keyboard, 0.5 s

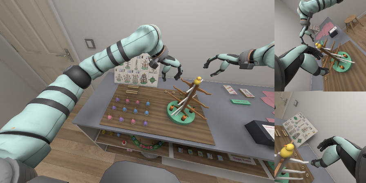R 358 250 399, -21 95 25, -21 -29 93, 40, tips 13 13 105, 20 65 105, 6 65 105. L 149 253 341, 11 99 3, -99 11 -13, 40, tips 13 -13 105, 20 -66 105, 6 -66 105. Base. Head 10 41. Camera 583, -1 70 71, 100 1 0

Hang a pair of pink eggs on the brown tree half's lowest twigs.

R> a111 f18 w35 k1 e12 j2 L> a110 f44 s5 k6 q7
